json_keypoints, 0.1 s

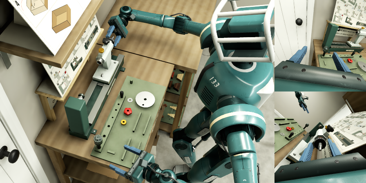R 526 -345 211, 28 96 0, 48 -14 87, 50. L 445 257 196, 83 -49 -26, -51 -86 -1, 86. Base. Camera 406 776 1324, -1 -59 -80, -100 -3 4
{"right": {"points": [492.6, -460.2, 211.6, 509.5, -340.1, 181.1, 542.9, -349.8, 241.5]}, "left": {"points": [345.2, 315.9, 227.8, 417.9, 211.6, 195.6, 472.0, 302.6, 197.1]}, "base": [0.0, 0.0, 0.000]}

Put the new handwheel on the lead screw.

{"right": {"points": [491.9, -463.2, 211.6, 508.8, -343.2, 181.1, 542.3, -352.8, 241.5]}}
